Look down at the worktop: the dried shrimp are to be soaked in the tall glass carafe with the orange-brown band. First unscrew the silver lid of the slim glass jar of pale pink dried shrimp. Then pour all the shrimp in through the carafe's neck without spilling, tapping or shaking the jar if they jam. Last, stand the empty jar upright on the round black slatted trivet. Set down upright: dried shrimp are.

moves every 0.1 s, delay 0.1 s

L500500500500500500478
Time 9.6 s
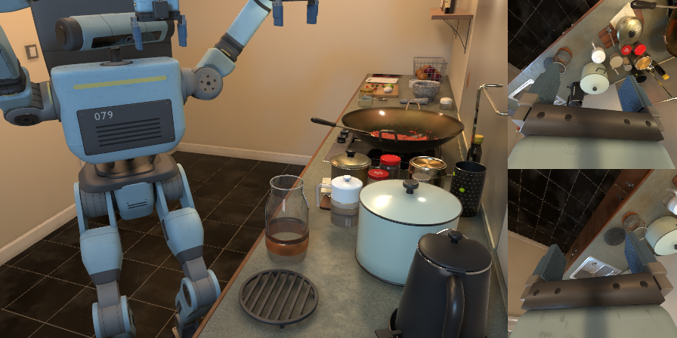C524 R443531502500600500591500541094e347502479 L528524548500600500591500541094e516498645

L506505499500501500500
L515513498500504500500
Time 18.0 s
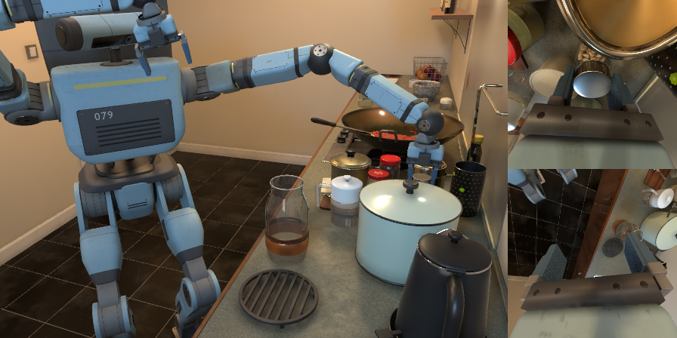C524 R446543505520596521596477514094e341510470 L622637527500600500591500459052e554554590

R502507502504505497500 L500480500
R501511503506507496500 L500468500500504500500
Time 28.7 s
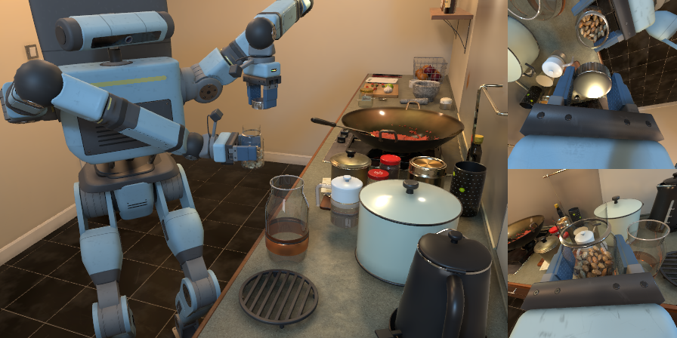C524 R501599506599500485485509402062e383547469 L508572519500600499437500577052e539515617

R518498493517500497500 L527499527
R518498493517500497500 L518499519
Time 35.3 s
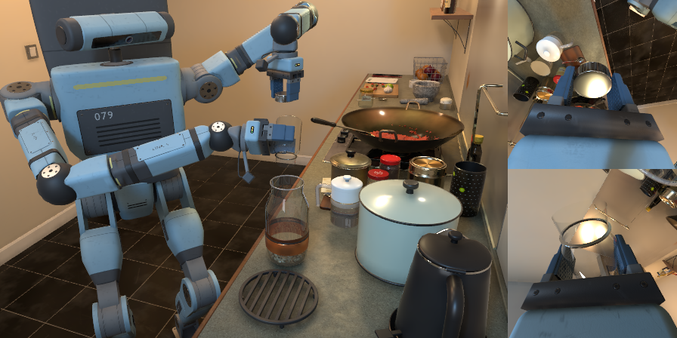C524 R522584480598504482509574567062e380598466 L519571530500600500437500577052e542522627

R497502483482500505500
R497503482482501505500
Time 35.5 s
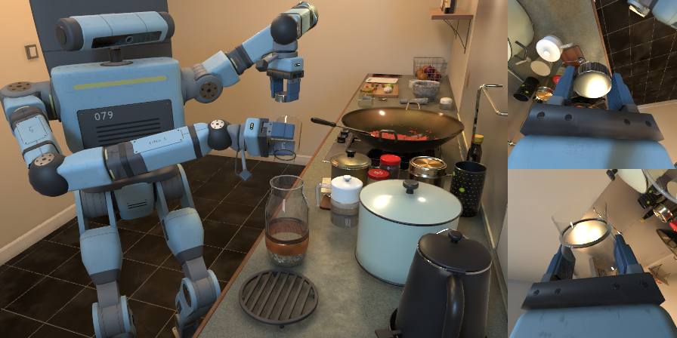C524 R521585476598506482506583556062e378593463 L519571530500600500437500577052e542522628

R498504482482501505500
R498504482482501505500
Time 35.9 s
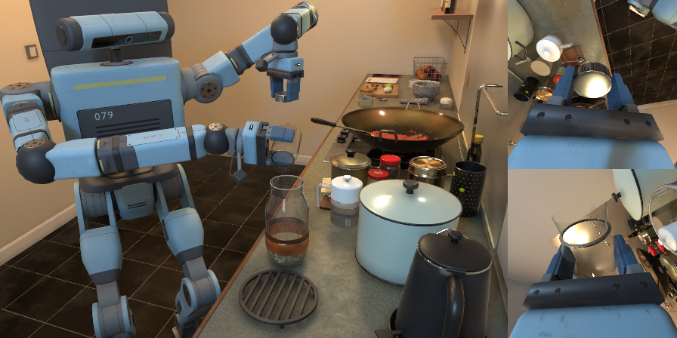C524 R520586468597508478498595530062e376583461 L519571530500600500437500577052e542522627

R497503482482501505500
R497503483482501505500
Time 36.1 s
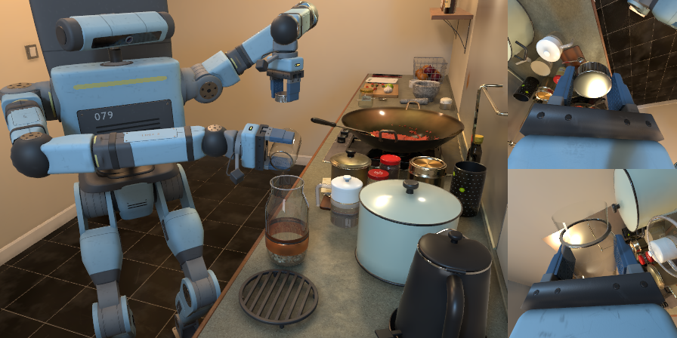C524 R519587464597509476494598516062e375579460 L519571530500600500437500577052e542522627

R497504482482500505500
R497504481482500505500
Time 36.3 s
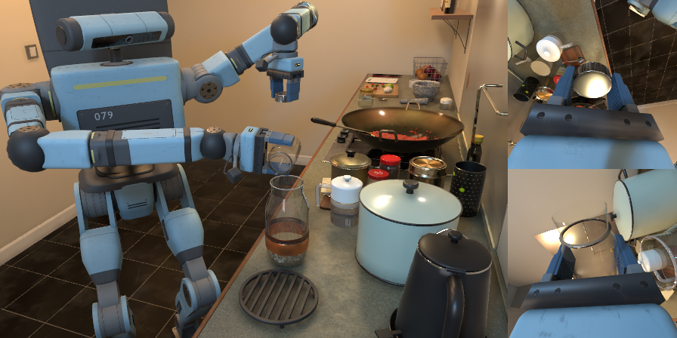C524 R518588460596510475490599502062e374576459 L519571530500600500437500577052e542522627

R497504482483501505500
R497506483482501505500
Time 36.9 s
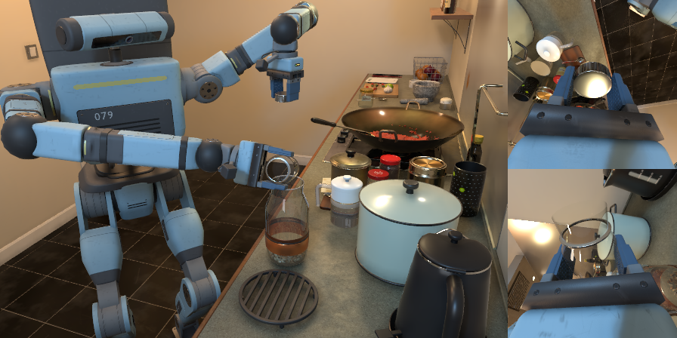C524 R516594449594510469478590462062e374570459 L519571530500600500437500577052e543522627

R497521488482501505500e502507501 L499521491e503502489
R498524488482501505500 L499534486e504504482
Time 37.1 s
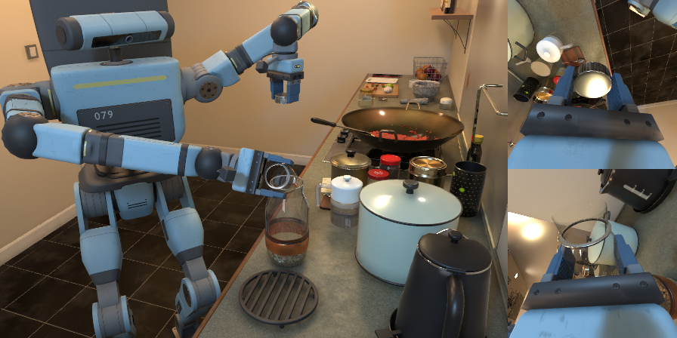C524 R515599445594510466473580447062e374572459 L519576528500600500436500577052e543522625

R499525488482501505500 L500543482e504503476
R498524489482501505500 L499546480e505501471
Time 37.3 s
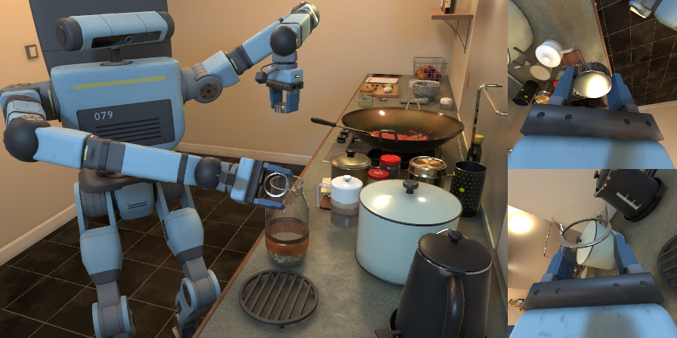C524 R515603443593509465470573439062e375574460 L519583525500600500436500577052e544523619

R497524490483501505500 L498547481e505503469
R498524489483501505500 L499547483e504504469
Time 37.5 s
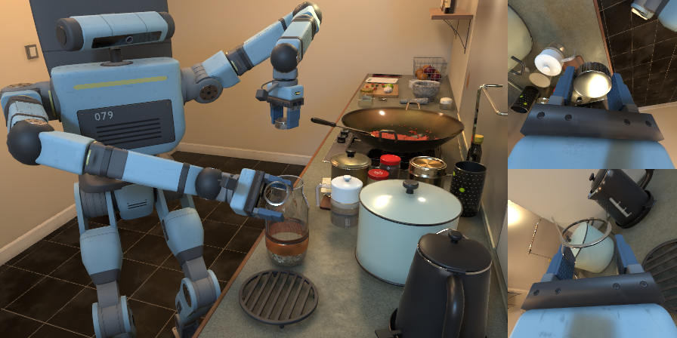C524 R514609441592508463466563430062e376576460 L518594521500600500436500577052e545523612

R498525490482500505500 L499548485e504507470
R498524489482500505500 L500550489e504510470
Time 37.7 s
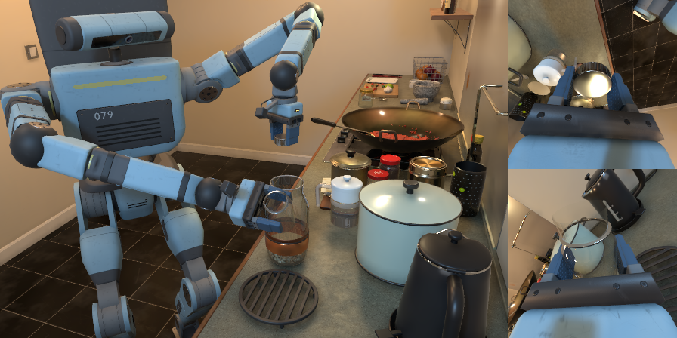C524 R514615438592507461464551422062e377579461 L518604517500600500437500577052e545524605

R498524489482501505500 L500551492e505513473
R498523490482501504500 L499550495e505515474
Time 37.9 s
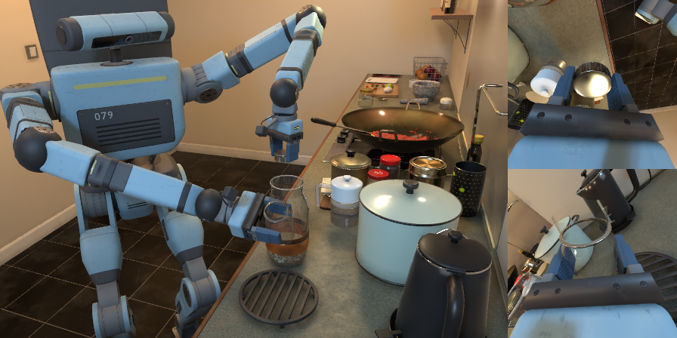C524 R513622435592505460461535415062e379581462 L518619514500600500437500577052e546527599

R498523490482501504500 L500550498
R498524489482501505500 L500551500
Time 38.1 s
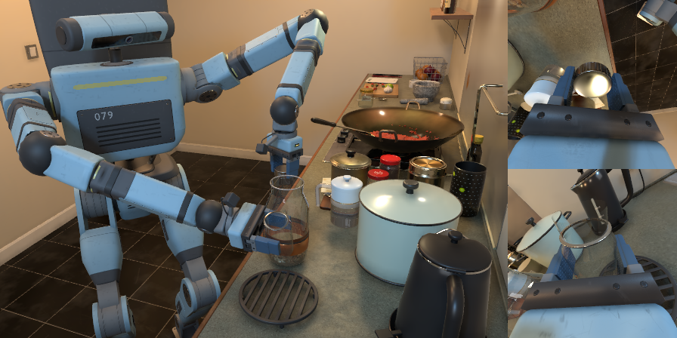C524 R513625433591503459460524412062e380584463 L518627514500600500437500577052e547530593

R498523490483501505500 L500551500
R499521493488501503500 L500547500
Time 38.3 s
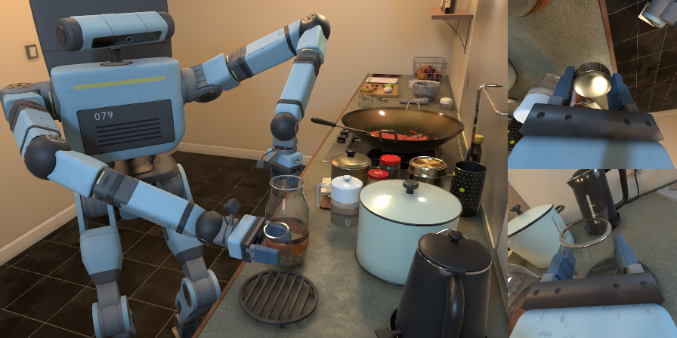C524 R512631431591501458458510410062e382587465 L518639514500600500437500577052e548534587

R500520496493500502500 L500542500
R500519498497500501500 L500534501
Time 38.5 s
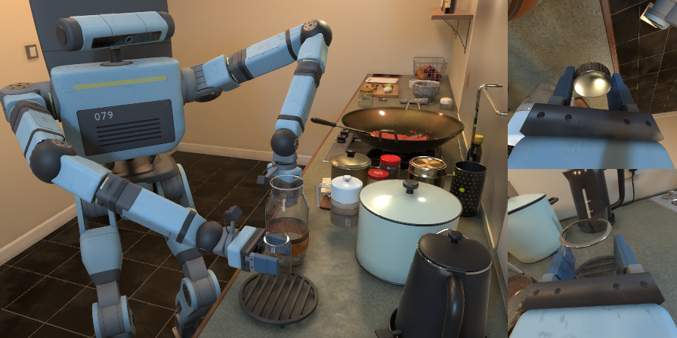C524 R512636430591500458458502409062e383591466 L518649514500600500437500577052e548538582

R500519499e500524505 L500525500
R501518500e500523506 L500520500
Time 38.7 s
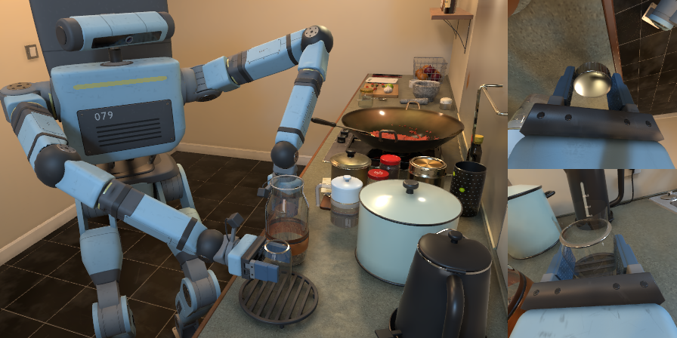C524 R512640429591500458458500409062e383596468 L518656514500600500437500577052e548541579

R500516499e503514507 L500517500
R501509500 L500511500
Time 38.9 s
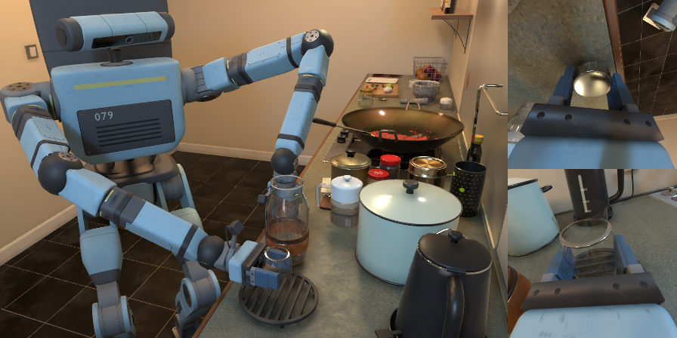C524 R512644429591500458458500409062e384599469 L518661514500600500436500577052e548543576

hold
hold
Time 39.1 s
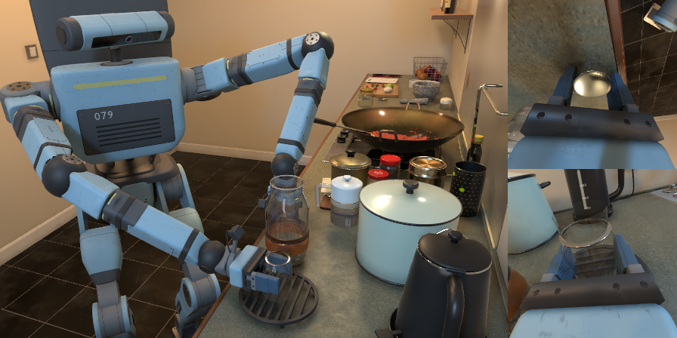C524 R513645429591500458458500409062e384600470 L518662514500600500437500577052e548543576

hold
R500501500500500500531 L500501500500500500520
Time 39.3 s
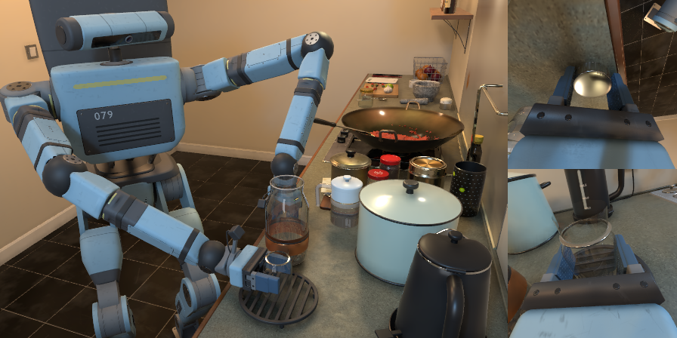C524 R513645429591500458458500409062e384600470 L518662514500600500437500577052e548543576

hold
hold
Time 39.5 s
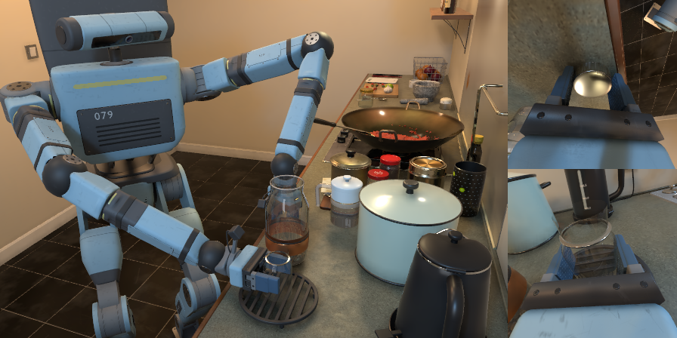C524 R513646429591500458458500409079e384600470 L518663514500600500437500577072e548544576

hold
hold
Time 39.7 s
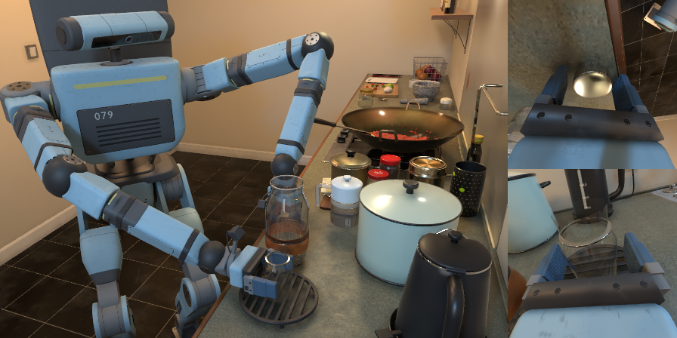C524 R513646429591500458458500409093e384600470 L518663514500600500437500577072e548544576

hold
R498500500 L500498500
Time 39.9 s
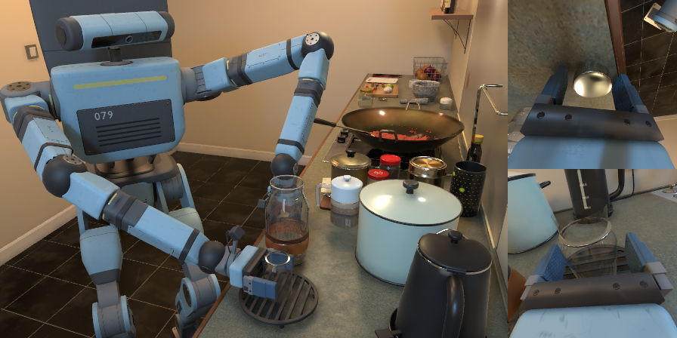C524 R513646429591500458458500409093e384600470 L518662514500600500437500577072e548544576

R490499504 L500488500
R479496509 L500475500e501490516
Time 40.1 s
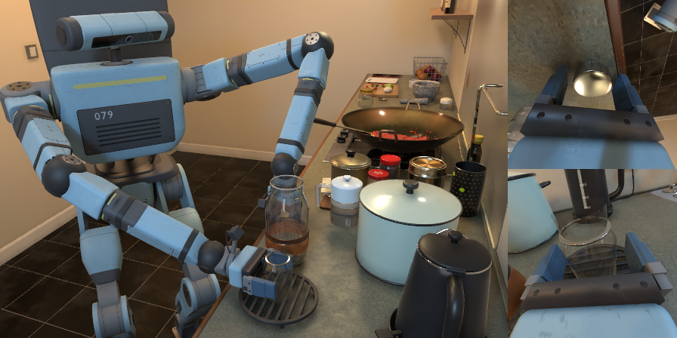C524 R511646430591500458458500409093e382599468 L518660514500600500437500577072e548542577

R466492514 L499461500
R458489518 L499451501
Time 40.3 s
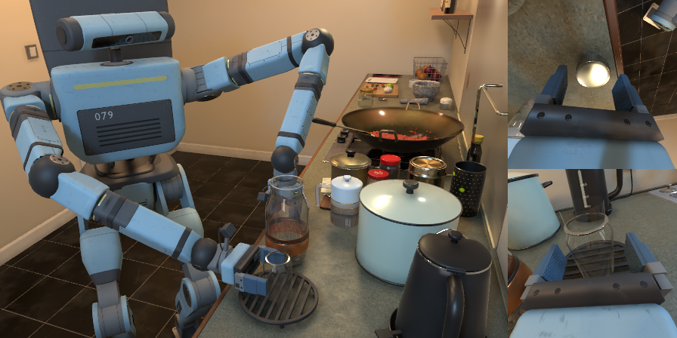C524 R504644433591500458458500409093e374596462 L518652514500600500437500577072e548539582

R457483518e462475474 L498447502
R461480517e467473479 L497447503
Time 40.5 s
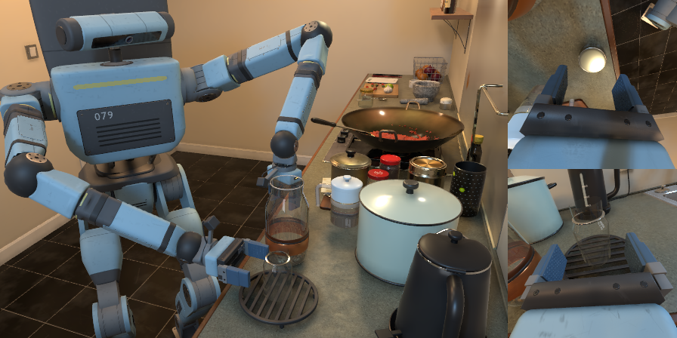C524 R494641438591500458458500409093e365591456 L517640514500600499437501577072e548534589

R470482513 L496448506
R479486509 L494451508
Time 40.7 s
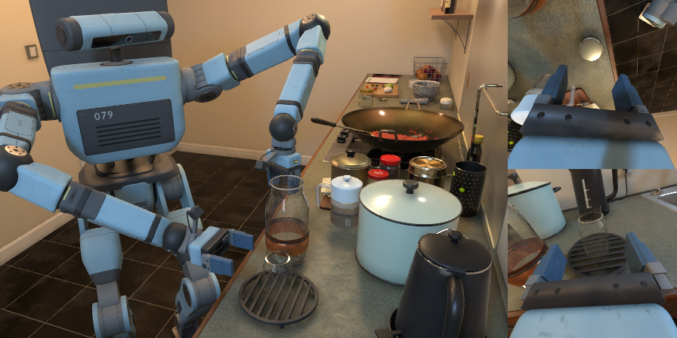C524 R487637441591500458458500409093e359586453 L516628515500600499437501577072e547529595

R490492505 L494460506
L495473505
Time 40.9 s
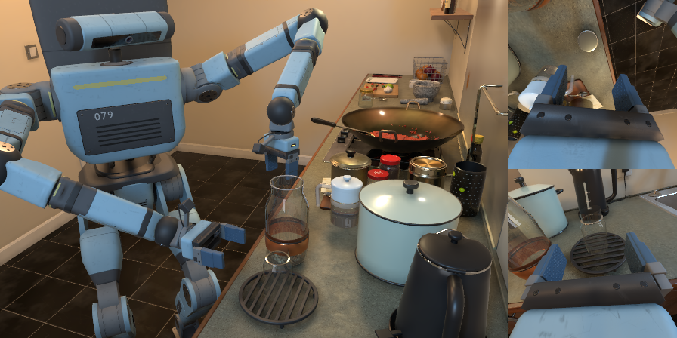C524 R484634442591500458458500409093e356584452 L515618517500600499437501577072e546526601

L499487502
hold
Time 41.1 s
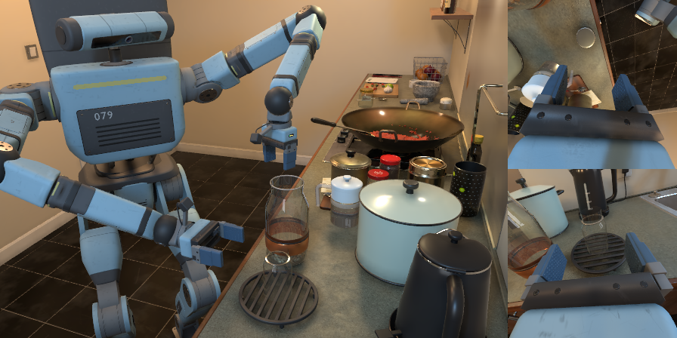C524 R484635442591500458458500409093e357584452 L515615518500600500437500577072e545525602

R500500500 L500500500
hold
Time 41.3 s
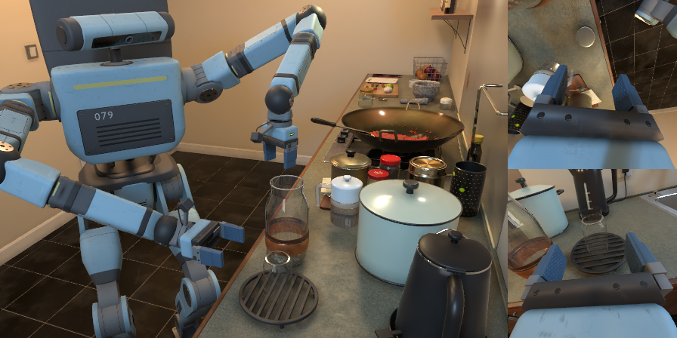C524 R484635442591500458458500409093e357584452 L515615518500600500437500577072e545525602

hold
hold
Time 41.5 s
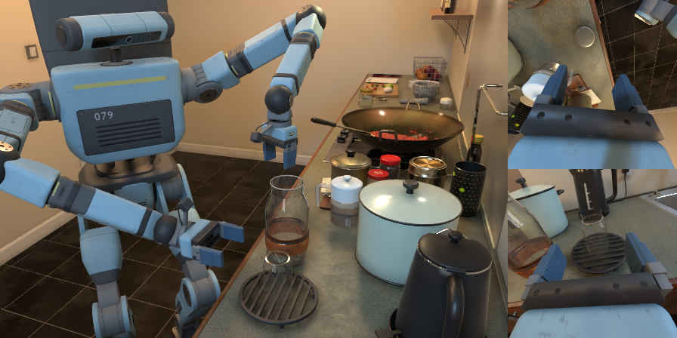C524 R484634442591500458458500409093e356584452 L514615518500600500437500577072e545525602

hold
hold
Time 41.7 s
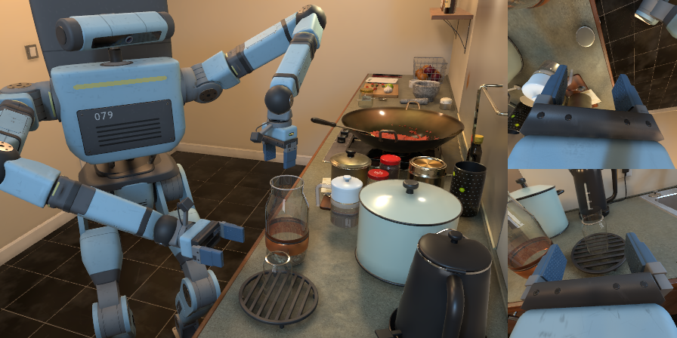C524 R484635442591500458458500409093e356584452 L515615518500600500437500577072e545525602

hold
hold
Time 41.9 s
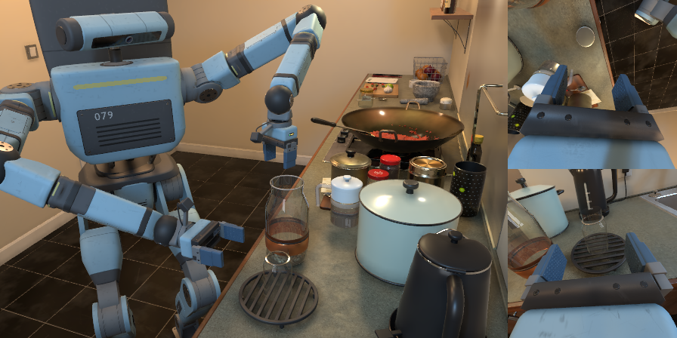C524 R484635442591500458458500409093e356584452 L515615518500600500437500577072e545525602

hold
hold
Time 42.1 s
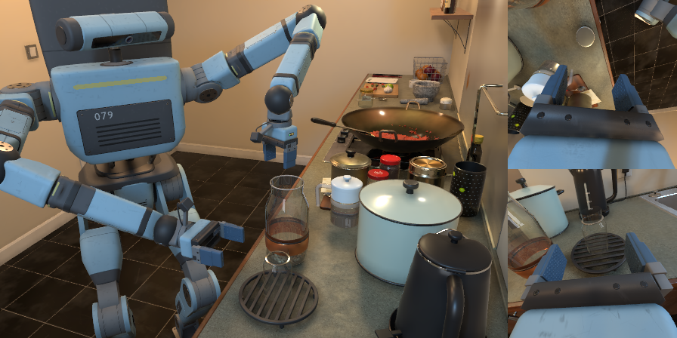C524 R484635442591500458458500409093e356584452 L515615518500600500437500577072e545525602

done
